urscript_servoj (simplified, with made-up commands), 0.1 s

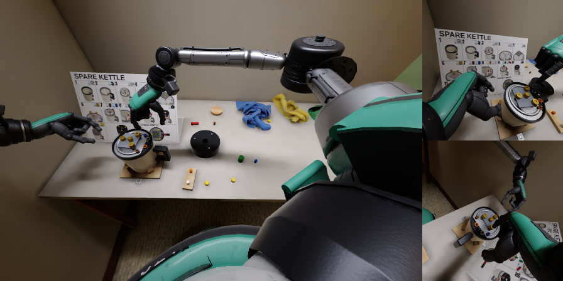R joints 91 44 -92 93 108 -54 -36, 500 -68 205, 0 0 -100, 21 98 0, 39, tips 15 10 125, 15 86 126, 6 43 74, -10 41 66, -21 39 60. L joints 59 38 -54 67 110 -60 -6, 575 109 181, -34 -62 -70, -87 49 -1, 22, tips 15 -21 124, 15 -72 125, 6 -43 74, -10 -40 66, -21 -39 60. Torso joints 315. Base. Head -32 48. Camera 91 -42 566, 52 -35 -78, -53 -85 3
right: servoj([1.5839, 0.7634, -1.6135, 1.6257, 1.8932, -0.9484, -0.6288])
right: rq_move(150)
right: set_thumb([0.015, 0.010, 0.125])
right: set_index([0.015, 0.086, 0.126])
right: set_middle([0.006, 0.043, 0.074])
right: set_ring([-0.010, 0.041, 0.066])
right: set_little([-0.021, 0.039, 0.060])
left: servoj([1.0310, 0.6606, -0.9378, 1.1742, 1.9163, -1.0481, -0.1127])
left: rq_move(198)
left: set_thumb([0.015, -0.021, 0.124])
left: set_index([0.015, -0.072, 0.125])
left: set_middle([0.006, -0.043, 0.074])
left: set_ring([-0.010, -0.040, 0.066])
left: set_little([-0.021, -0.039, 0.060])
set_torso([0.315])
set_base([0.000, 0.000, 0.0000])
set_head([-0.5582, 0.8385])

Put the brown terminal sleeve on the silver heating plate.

right: servoj([1.5745, 0.8701, -1.6001, 1.6070, 1.9337, -0.9782, -0.7101])
right: rq_move(191)
right: set_thumb([0.015, 0.021, 0.125])
right: set_index([0.015, 0.075, 0.126])
left: servoj([1.0309, 0.6601, -0.9377, 1.1728, 1.9166, -1.0483, -0.1140])
left: rq_move(197)
left: set_thumb([0.016, -0.021, 0.124])
left: set_middle([0.006, -0.044, 0.074])
set_base([0.000, 0.000, 0.0002])
